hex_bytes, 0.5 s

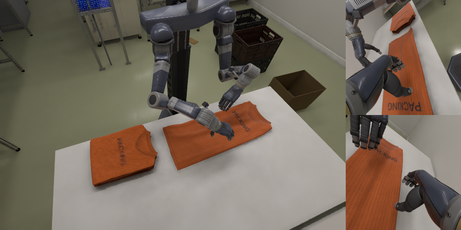R 247 819 450, 1 100 0, 99 -1 10, 65, tips 15 7 124, 21 87 126, 4 87 125, -13 88 122, -27 87 110. L 317 819 666, 0 100 -1, 80 0 60, 65, tips 15 -7 124, 21 -87 125, 4 -87 125, -12 -87 122, -27 -87 110. Base. Camera 1748, -1 81 58, 100 1 0

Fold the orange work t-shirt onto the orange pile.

7E2A8C9B882480855A5308008008008008008008008008008008008008008008008ED4E39AC7F9826AFE530800800800800800800800800800800800800802815807800800800
